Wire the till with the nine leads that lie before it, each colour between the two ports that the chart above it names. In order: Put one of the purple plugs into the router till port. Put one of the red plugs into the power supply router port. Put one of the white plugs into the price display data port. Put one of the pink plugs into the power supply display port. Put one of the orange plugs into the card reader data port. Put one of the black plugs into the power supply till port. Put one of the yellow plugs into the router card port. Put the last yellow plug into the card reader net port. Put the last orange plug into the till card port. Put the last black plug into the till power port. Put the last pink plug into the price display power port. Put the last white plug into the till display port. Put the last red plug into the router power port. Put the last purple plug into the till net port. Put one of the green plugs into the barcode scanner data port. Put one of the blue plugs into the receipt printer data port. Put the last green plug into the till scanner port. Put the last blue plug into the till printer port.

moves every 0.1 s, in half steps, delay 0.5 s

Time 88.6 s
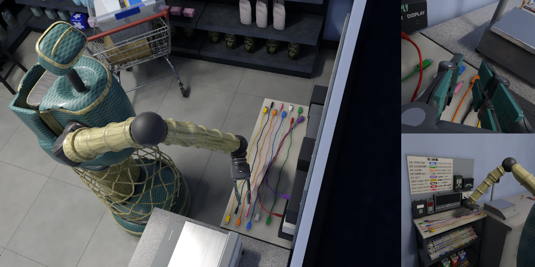C556 R494853395497542409400499503026e423738414

R519508494494516501500
R506502499
hold
hold
hold
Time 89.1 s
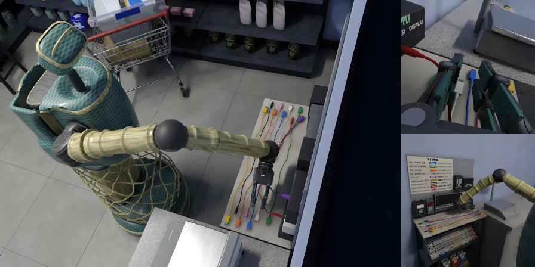C556 R507857391467533411406499534026e436761420

R488520483498498501496
R477538469
R482540475
R494532492
R499522503
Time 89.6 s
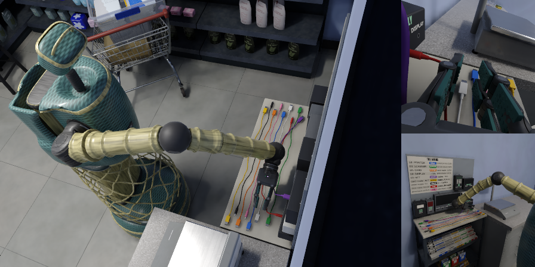C556 R508857391466532412407500536026e436763421

R499518503
R499514498
R499508498
R500504500
R500506500502500499478
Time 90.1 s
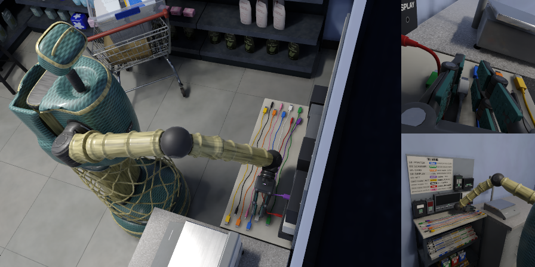C556 R505866387466531411406500535022e437767418

hold
hold
hold
hold
hold
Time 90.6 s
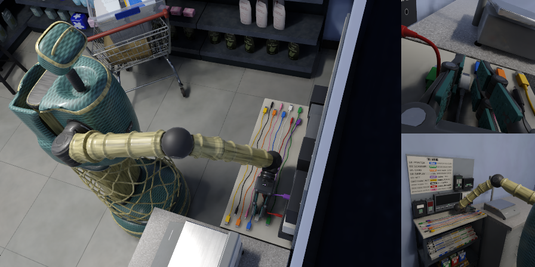C556 R505868386466531411406500535022e437768418

hold
hold
hold
hold
R485484507
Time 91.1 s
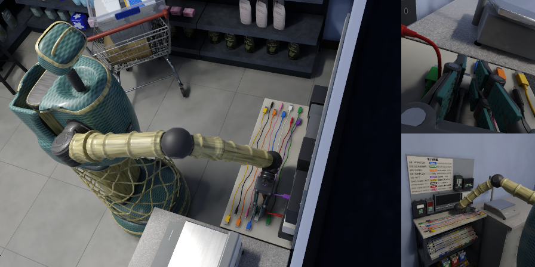C556 R504868386466531411407499536015e437768418

R470462511500498500500
R463444515500488500500
R462440517500478500500
R466444518500472500500
R472448515500468500500
R475448513500466500500
R475448513500464500500
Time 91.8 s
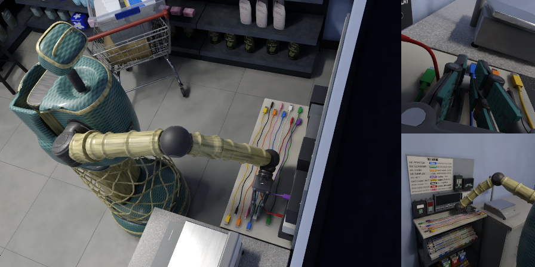C556 R501863388468531410406500533015e434758417

R475448513501464502500
R477448513501466502500
R480448514502466499500
R482446515500464500500
R484444514500464500500
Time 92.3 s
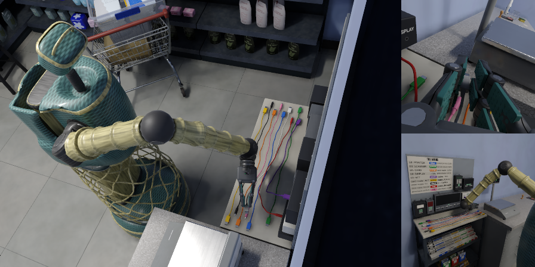C556 R492847392500531405400500500015e422734418

R488444512500464500500
R492444510500464500500
R495442509500464500500
R501442506500464500500
R507442506500464500500
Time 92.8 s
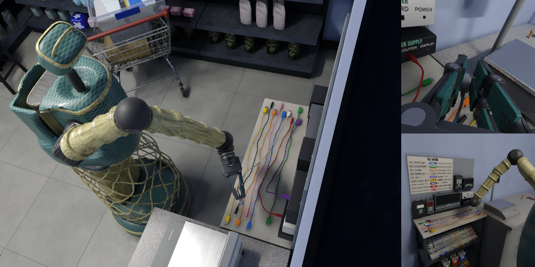C556 R487833396529531410405499469015e406714417

R518444501500464500500e429464460
R527448497500464500500e435474453
R537456494500462500500e443486442
R544464491502462499500e452498434
R551472486502462499500e461510428
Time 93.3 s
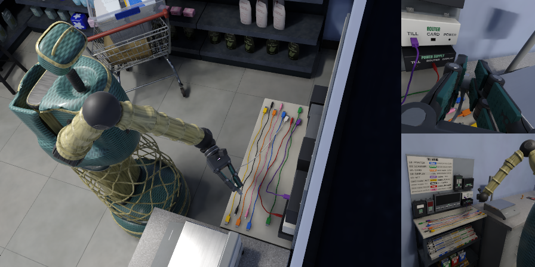C556 R485817399558531425421499439015e387700409

R555478481500464500500e470520424
R557486481500470500500e485526434
R556492479500480500500e500526452
R549496482500488500500e509522472
R535498486e515514489
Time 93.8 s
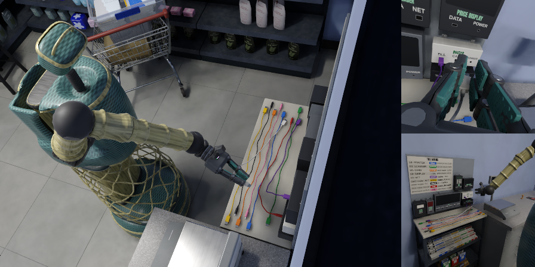C556 R495805398580532449446500416015e373697395

R518498492e509508496
R505498498e504504498
Re502502499
hold
hold
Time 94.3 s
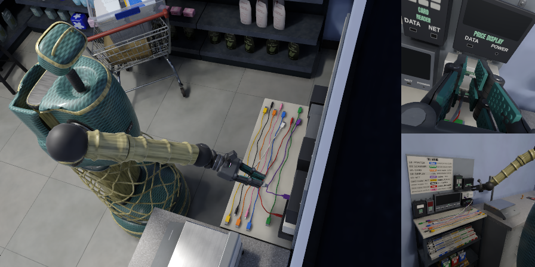C556 R508802393588532466464499407015e373703385

R527496492
R554492480e527514507
R564494476e533516509
R559496480e531518506
R544496485499500498500e528516503
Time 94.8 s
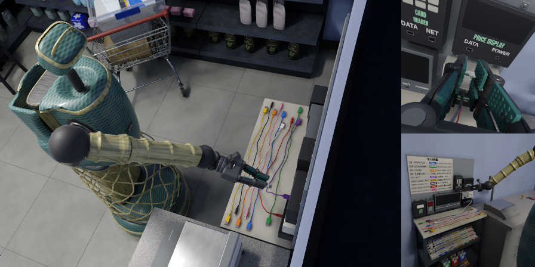C556 R510802392588532466464499407015e373703384

R532496488e521512502
R520498491e513508501
R515500493
R512500497
R512500497
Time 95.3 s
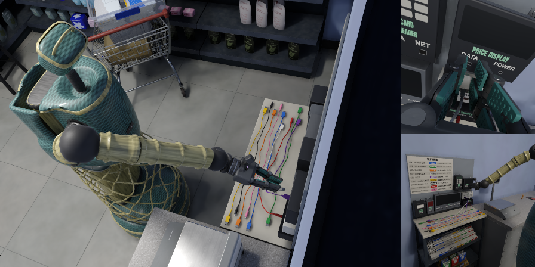C556 R524801387588532466464499407015e381707386

hold
hold
hold
R507500497
R511500495
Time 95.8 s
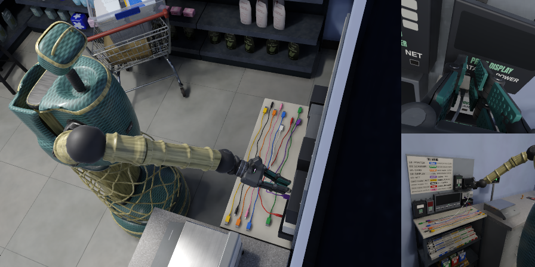C556 R528801385588532466464499407015e384709387

R515500493
R519502494
R523502492
R517502494
hold
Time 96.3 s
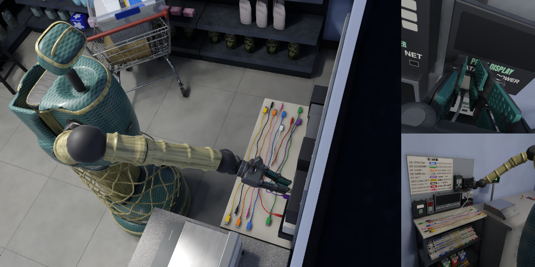C556 R528801385588532466464499407015e384709387

hold
R505500498
R498500501
R496500502
hold
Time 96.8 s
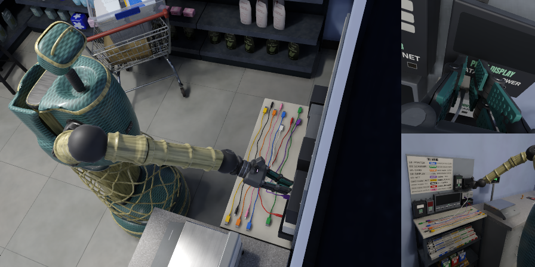C556 R530801385588533466464500407015e385709387

hold
R499498503500500500510
hold
hold
hold
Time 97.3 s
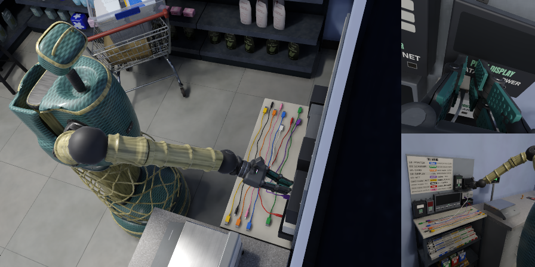C556 R530801385589531466464499407015e385710386

R500500500
hold
hold
R476494509e484484507
R452490520500504500500e473470517
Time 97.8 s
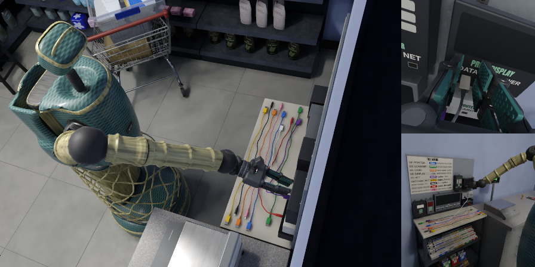C556 R529801385589531466464499407025e384709386

R443490524500518500500
R444502521500532500500
R450516521500538500500
R452526520501540502500e531482587
R455536516501540502500e542494587
R460542514498540501500e549508574
R466550513498540501500e555520563
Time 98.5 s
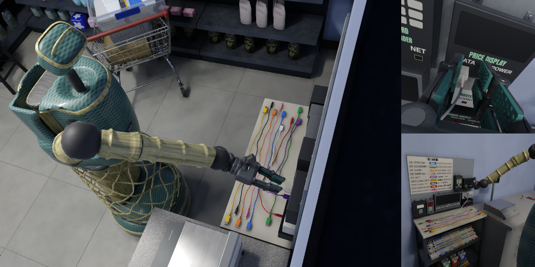C556 R518800389584531456453500412025e381703394

R472554511500542500500e559528557
R476556509500540500500e560538550
R479556507499540503500e561544543
R483558506501540502500e562548535
R485560507500540500500e563554528
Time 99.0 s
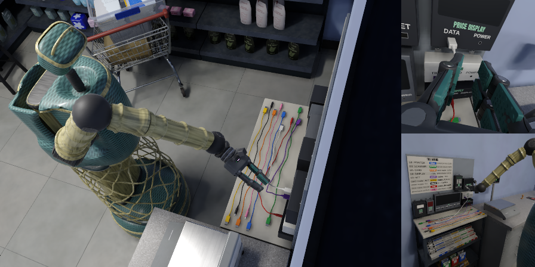C556 R507809392565531431427500431025e392702413

R487560506500540500500e562560525
R489560505500540500500e559564519
R491560504500538500500
R490560502498538501500
R492560501498538501500
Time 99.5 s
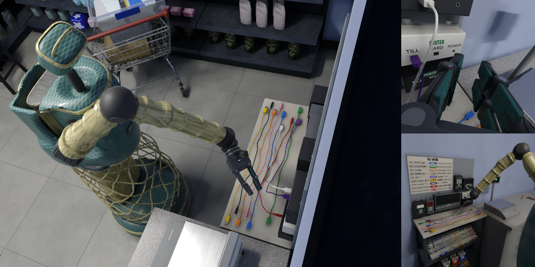C556 R501824394536532412408500462025e408714424

R495560502500538500500
R495558502500538500500
R495558502500538500500
R496554502500534500500
R498544501500526500500
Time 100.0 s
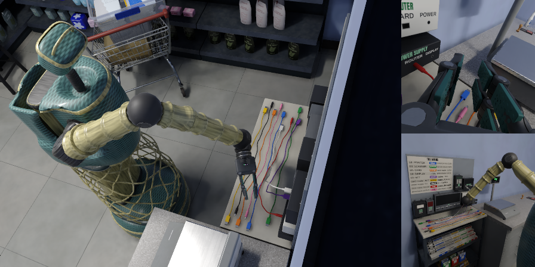C556 R498840394502531405400500498025e423732427

R498524501500516500500
hold
hold
hold
R488518483500500500491
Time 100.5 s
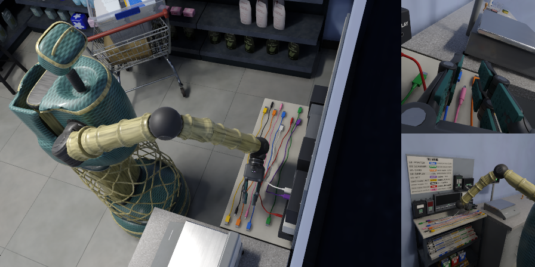C556 R497857395468532411406500534025e433752426

R478536471
R483538477
R495530494
R499524503
R499518503
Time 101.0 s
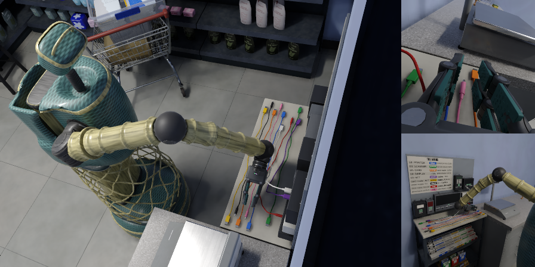C556 R496858395466532412407500536025e434754425

R500512500
R500508500
hold
hold
R500502500500500500484
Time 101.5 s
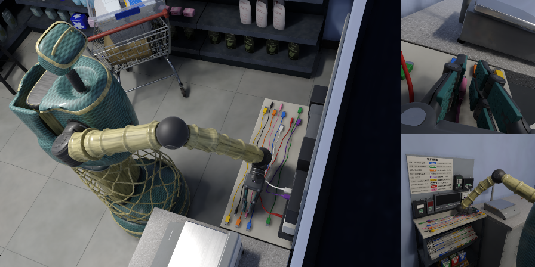C556 R494867391465531412407499536016e435759423

hold
hold
hold
hold
hold
hold
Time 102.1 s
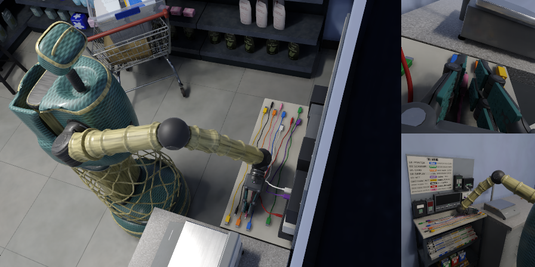C556 R494868391465531412407500536016e436760423

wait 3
R499488498504492498500
R500476496505482498500
R499472494508474499500
R499478494512468497500
R500484491512464497500
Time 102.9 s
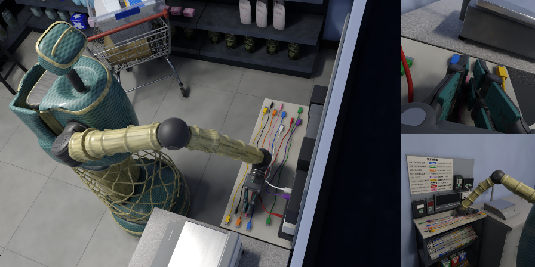C556 R494868391465531412407500536010e436760423

R502484490511464500500
R502484490511464500500
R500486491509464500500
R500488489507462501500
R501486487507462501500
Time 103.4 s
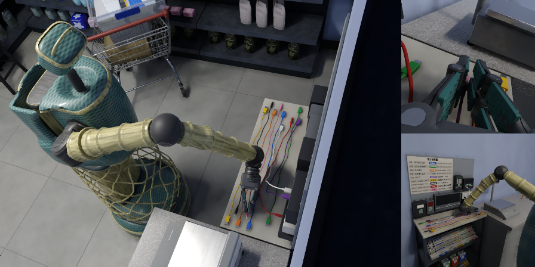C556 R494863389486538409401500515010e429745420

R501486487505462502500
R501488487503462501500
R502488486502462499500
R501488484499462498500
R501490484497462499500
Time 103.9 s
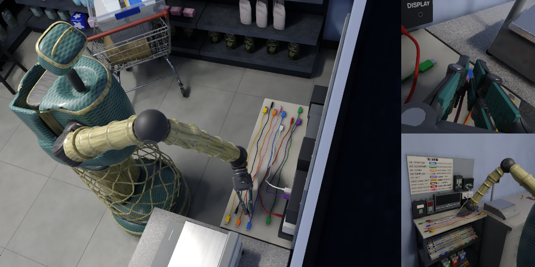C556 R494860386518546413402499479010e419732414

R502490486497462497500
R504490485496462495500
R503492483493462494500e468502429
R503494483492464493500e461514404
R504496485494462492500e451528382
